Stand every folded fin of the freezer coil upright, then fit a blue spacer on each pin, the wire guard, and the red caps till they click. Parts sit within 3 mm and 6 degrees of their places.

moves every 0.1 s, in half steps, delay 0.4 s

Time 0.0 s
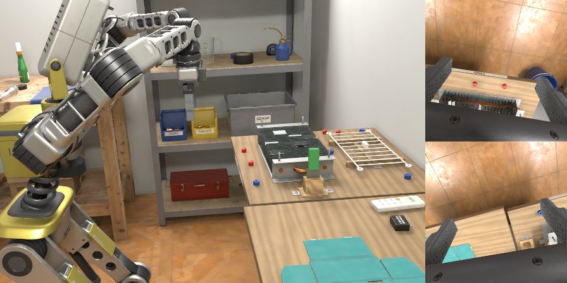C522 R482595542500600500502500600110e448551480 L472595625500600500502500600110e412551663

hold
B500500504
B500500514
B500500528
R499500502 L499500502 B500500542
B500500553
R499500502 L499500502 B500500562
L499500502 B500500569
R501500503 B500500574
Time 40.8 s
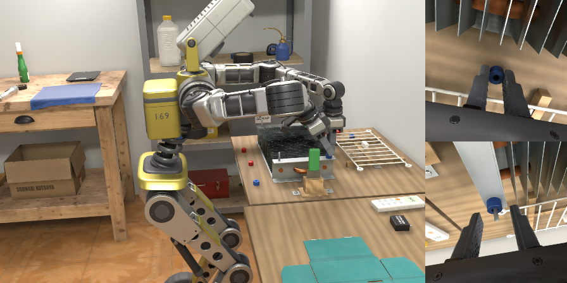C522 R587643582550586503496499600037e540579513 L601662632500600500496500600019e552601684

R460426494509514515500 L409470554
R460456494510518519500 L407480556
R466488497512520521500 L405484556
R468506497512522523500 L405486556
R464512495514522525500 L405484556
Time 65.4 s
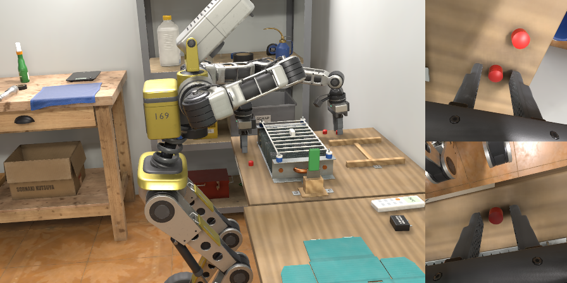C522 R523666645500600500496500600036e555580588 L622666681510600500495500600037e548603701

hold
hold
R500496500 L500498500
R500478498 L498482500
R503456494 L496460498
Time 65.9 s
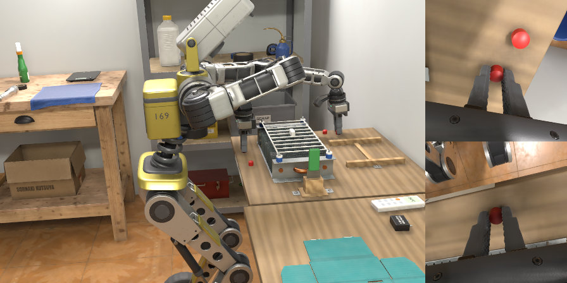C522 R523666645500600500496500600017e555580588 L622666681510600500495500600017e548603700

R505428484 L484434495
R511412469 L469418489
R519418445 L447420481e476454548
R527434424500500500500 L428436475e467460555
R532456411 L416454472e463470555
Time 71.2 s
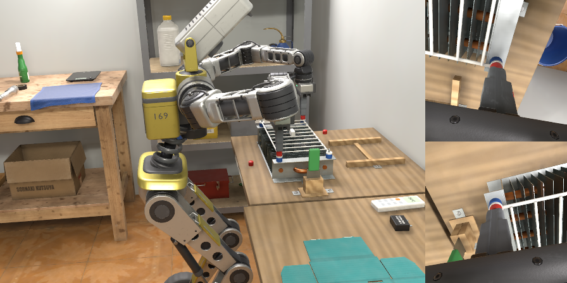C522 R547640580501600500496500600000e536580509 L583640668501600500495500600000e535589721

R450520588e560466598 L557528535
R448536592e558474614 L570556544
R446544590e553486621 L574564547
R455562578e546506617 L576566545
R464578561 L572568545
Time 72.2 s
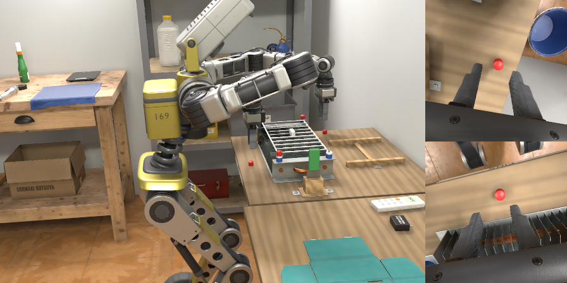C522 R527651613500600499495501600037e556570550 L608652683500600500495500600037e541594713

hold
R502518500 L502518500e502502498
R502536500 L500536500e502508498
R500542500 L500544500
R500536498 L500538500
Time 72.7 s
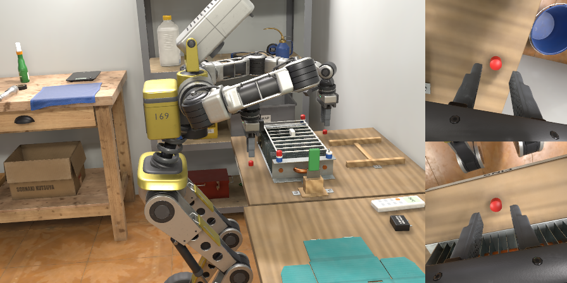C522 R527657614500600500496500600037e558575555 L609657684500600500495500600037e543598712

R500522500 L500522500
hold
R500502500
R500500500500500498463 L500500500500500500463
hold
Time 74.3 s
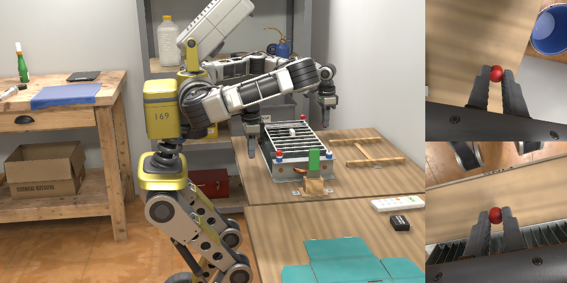C522 R528655614501600500496500600017e557573553 L609656684501600500495500600017e542596712

R599482447e477514440 L394486470
R601490447e480514450 L392494470
R601492447e485518461 L390498470
R601494447e491518471 L390498468
R601494445e494516479 L390498468
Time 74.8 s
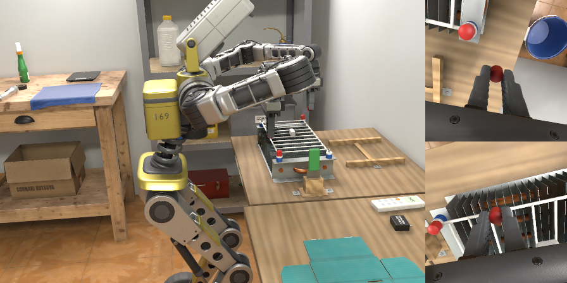C522 R546637604500600501496499600017e550571533 L590638679501600501496499600017e533588723

R599494447e497514488 L392500470
R584502455e500510496 L402500473
R563512468e504512500 L418500477
R536522483 L449508483
R512528495 L481516492
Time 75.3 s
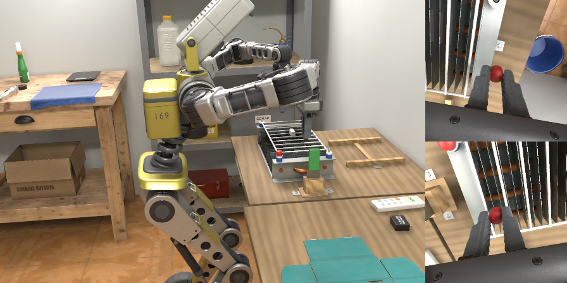C522 R573634590499600500496500600017e546575523 L561636671501600501495499600017e523586732

R502520500 L496514498
hold
hold
hold
R500508502 L500508500
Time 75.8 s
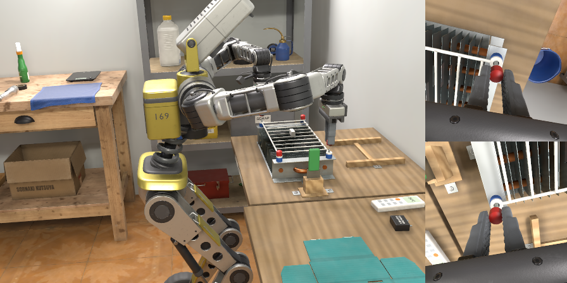C522 R587638582500600500496500600017e547578522 L543638666501600501495499600017e520586734

R500516502 L500516500
R500522500 L500522500
R500522500500500500510 L500522500500500500510
R500514500 L500514500
R500504500
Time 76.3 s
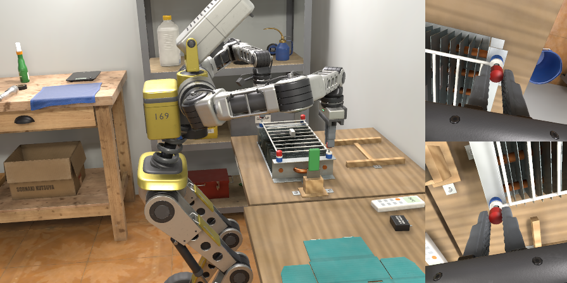C522 R587640582500600500496500600017e547579522 L543639666500600500495500600017e521587734

hold
R500498500 L500498500
R500490500 L500490500
R500482500 L500484500
R500482500 L500482500
R500486500 L500486500
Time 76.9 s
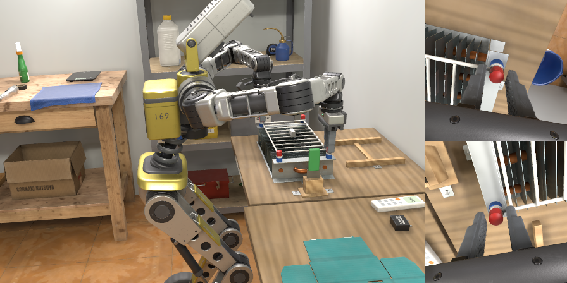C522 R587643582500600500496500600027e548581522 L543643666500600500495500600027e521589734

R500492500 L500492500
hold
hold
R500500500500500500473 L500500500500500500474
hold
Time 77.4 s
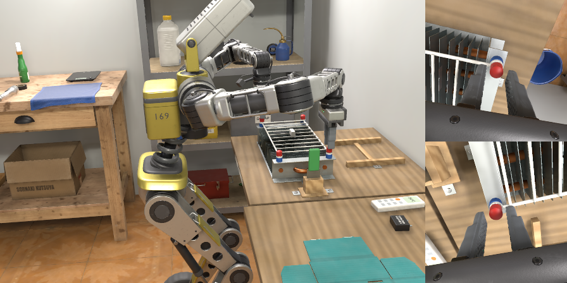C522 R587640582500600500496500600027e547580522 L543640666500600500495500600027e521587734

hold
hold
R500502500
R500510500 L500508500
R500520500 L500516500
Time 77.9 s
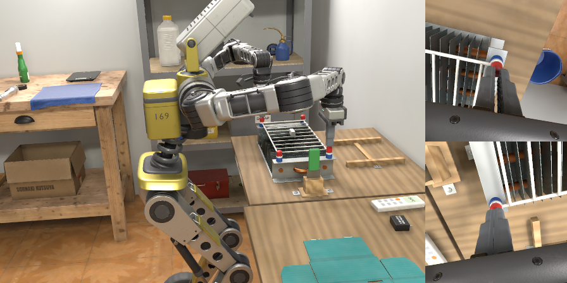C522 R587639582500600500496500600000e547579522 L543639666500600500495500600000e521587734

R500526500 L500522500
R500534500 L500526500
R500536498 L500528500
L500526502500500504500
hold
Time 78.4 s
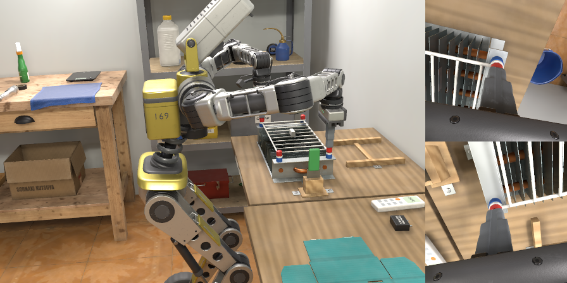C522 R587640582501600500496500600000e547580522 L543640666501600500495500600000e521588734

hold
R500518498 L500510502
R497498492 L501492506
R487470471e480486478 L500462522
R474442450500500500540e462478458 L498434540500500500540
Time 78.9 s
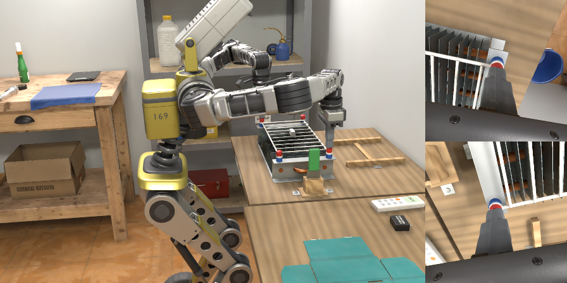C522 R587640582502600501496500600000e547580522 L543640666502600500495500600000e521588734

R466434437500498500540e450480449 L495434560500500500540
R466446433500500500540e447490447 L496450570500500500540
R473460445500500500540 L497468560500500500540
R481472462500500502540 L498480540502500500540
R492488481500500502540 L500490520502500500534
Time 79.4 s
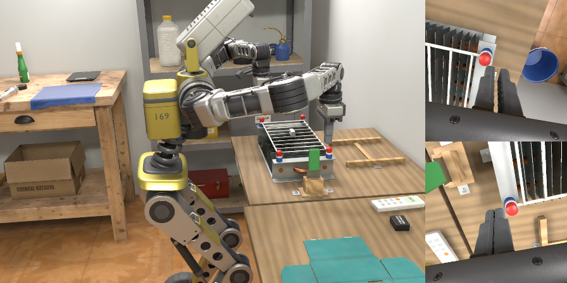C522 R583633575501600500495500600016e543578517 L543631672500600500495500600022e516586737

hold
hold
hold
hold
hold
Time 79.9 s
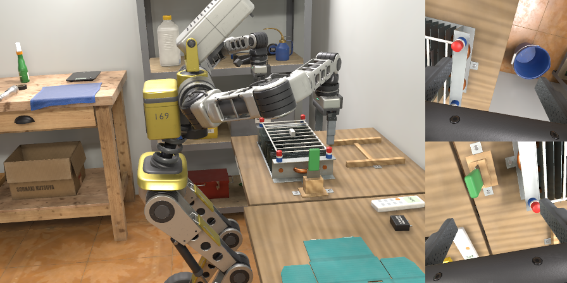C522 R578625564500600501495499600109e533577508 L542624683500600500495500600110e505587742

hold
hold
hold
hold
hold
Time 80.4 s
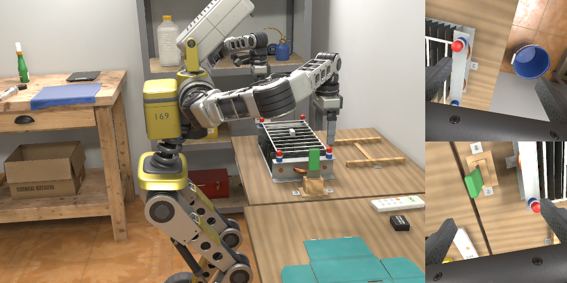C522 R578625564500600500495500600109e533577508 L542625683500600500495500600110e505586742

hold
hold
hold
hold
hold
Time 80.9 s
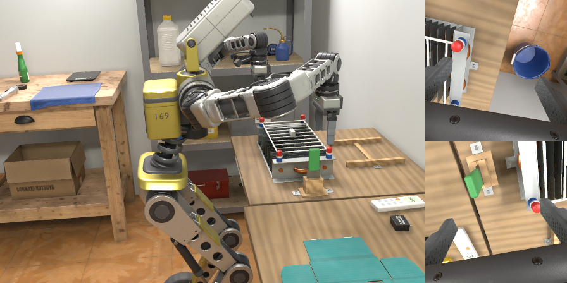C522 R578625564500600500495500600109e533577508 L542625683500600500495500600110e505586742

done
